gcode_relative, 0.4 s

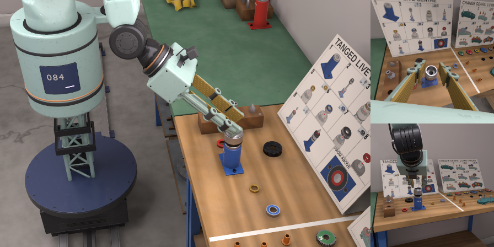R 671 462 155, 27 72 -64, 94 -35 0, 47. Camera 1600 154 940, -76 15 -63, 19 98 0

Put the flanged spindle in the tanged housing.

G91 G1 X-9.8 Y-3.5 Z4.5 A-0.5 B0.1 C1.5 S47.1
